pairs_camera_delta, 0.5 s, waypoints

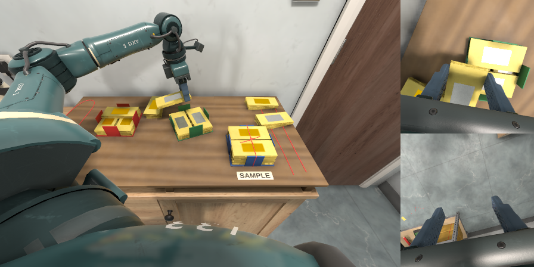R 455 259 79, 1 70 71, 9 -71 70, 76. L -56 -144 598, 15 67 73, 30 67 -67, 55. Base. Head 35 45. Camera 1279, 0 -71 -71

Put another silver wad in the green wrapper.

R: position x=+0 y=+0 z=+0 | L: position x=+50 y=+19 z=-6 rotation rx=+0.0 ry=-3.7 rz=-1.9 grip=-3 | base forward=+0 left=+0 turn_left=+0.0
